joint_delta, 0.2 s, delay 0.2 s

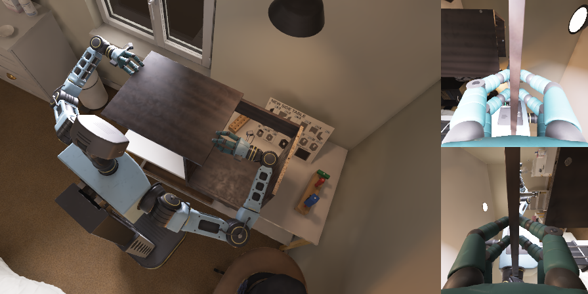R joints 42 64 -31 95 161 -88 105, 410 -190 1413, -26 96 0, 0 -1 -100, 7, tips 19 -12 131, 19 11 130, -19 12 131, -19 -12 131. L joints 22 57 3 92 145 -85 116, 454 281 1409, 9 -100 0, 0 0 100, 7, tips 18 12 131, 19 -11 131, -19 -11 131, -19 12 131. Torso joints 933. Base. Camera -21 -438 2448, 36 19 -91, 62 -78 8

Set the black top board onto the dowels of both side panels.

R498505502511503508504493t500534478i500453449m500452444r500549451 L490503510501505497498493t500467480i500548446m500548445r500451450 B530423501
